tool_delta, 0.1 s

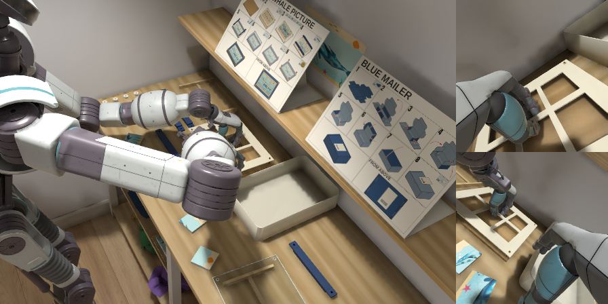R 39 1208 1178, -1 100 0, 78 1 63, 119, tips 21 -14 152, 30 130 154, 6 130 155. L 77 1294 1444, 5 100 0, -89 4 -45, 8, tips 21 -44 153, 34 -73 155, 9 -72 154. Base. Camera 1342, 4 68 73, 100 -5 0

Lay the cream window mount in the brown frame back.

R500500500500500500500t500500500 L500500505500500500492t500489496i499504498m499506497 B500500500
